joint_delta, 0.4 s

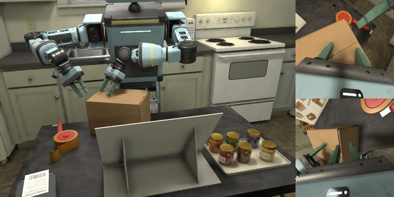R joints 92 78 -84 122 96 -50 48, 428 -277 963, 25 52 -82, -11 -83 -55, 29. L joints 96 4 -92 104 -131 62 -131, 413 -172 959, 33 -54 -78, -85 -53 0, 70. Torso joints 464. Base. Camera 1488 -23 1362, -92 5 -39, 7 100 -3

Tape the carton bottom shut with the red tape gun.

R432572470511268620399531 L497497495493501503501499 B500500500
